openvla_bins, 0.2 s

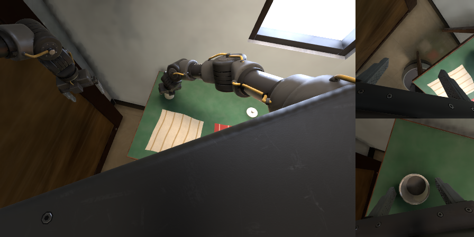R -50 -161 955, -10 5 99, 96 -25 11, 87. L -385 -102 710, 0 41 91, 94 -31 14, 110. Base. Head -20 66. Camera 862, 0 -41 -91

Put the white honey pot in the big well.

127 128 136 128 128 128 201 128 128 128 128 128 128 255 128 128 128 128 128
